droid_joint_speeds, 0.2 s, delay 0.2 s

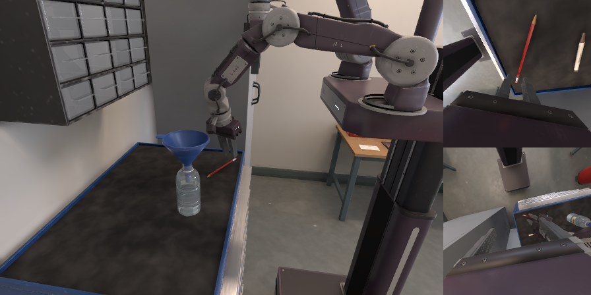R joints -22 18 93 0 68 22, 404 -52 1302, 0 0 -100, 0 100 0, 110. L joints -12 71 70 26 48 -125, 473 16 1008, -17 -30 -94, 88 -47 -1, 26. Torso joints 899. Camera 372 878 1435, 14 -90 -42, -99 -16 1

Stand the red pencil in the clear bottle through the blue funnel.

[0.00, -0.01, 0.01, 0.00, 0.00, 0.00, 0.00, -0.04, 0.05, 0.02, 0.11, -0.05, -0.07, 0.76, 0.000]
